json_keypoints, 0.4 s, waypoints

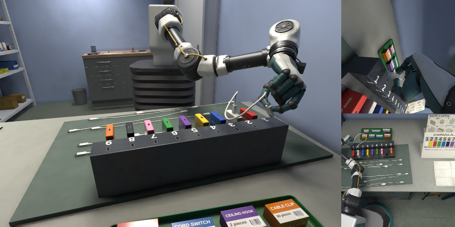R 334 -746 163, -59 -26 -76, 40 -92 0, 4, tips 18 33 107, 18 59 108, 7 45 63, -10 43 56, -22 42 51. Base. Camera 157 -1219 347, -12 91 -39, 99 12 -2
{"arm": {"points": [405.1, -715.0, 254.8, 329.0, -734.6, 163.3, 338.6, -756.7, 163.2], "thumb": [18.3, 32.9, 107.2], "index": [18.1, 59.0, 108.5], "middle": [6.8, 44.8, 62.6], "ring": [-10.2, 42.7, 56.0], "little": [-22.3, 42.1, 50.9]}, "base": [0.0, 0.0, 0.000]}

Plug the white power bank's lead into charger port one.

{"arm": {"points": [438.9, -704.8, 227.7, 341.8, -735.1, 163.4, 349.7, -753.4, 163.1], "thumb": [19.9, 56.9, 91.3], "index": [23.1, 36.0, 91.2], "middle": [6.8, 44.4, 62.8], "ring": [-10.3, 42.8, 55.8], "little": [-22.0, 42.1, 50.8]}, "base": [0.0, 0.1, 0.001]}
